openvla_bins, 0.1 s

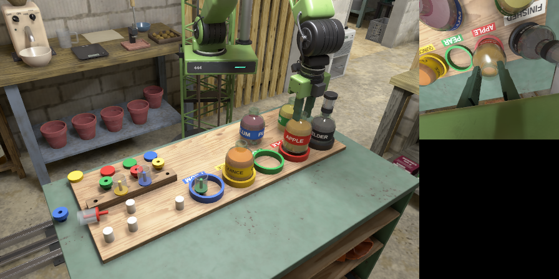R 271 -63 958, -3 81 59, 85 -28 44, 32. Base. Camera 638, 2 -82 -58

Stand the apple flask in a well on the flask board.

128 128 128 127 129 128 0 128 128 128
